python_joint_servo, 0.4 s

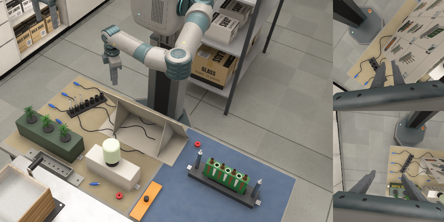R joints 113 59 -90 117 -71 102 -120, 495 -324 438, 0 0 -100, 0 100 0, 90. L joints 92 21 -96 120 89 -85 62, 464 28 247, 0 1 -100, 60 80 0, 21. Torso joints 812. Base. Camera 1415 825 1414, -59 -31 -74, -54 84 7
right.servo_j([1.966, 1.033, -1.578, 2.044, -1.236, 1.772, -2.096])
right.gripper.move(0.090)
left.servo_j([1.610, 0.370, -1.672, 2.101, 1.559, -1.481, 1.088])
left.gripper.move(0.021)
torso.move(0.812)
base.move(0.000, 0.000, 0.000)

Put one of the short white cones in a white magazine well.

right.servo_j([1.962, 1.033, -1.579, 2.048, -1.240, 1.768, -2.095])
left.servo_j([1.523, 0.130, -1.714, 1.810, 1.486, -1.435, 1.176])
torso.move(0.814)
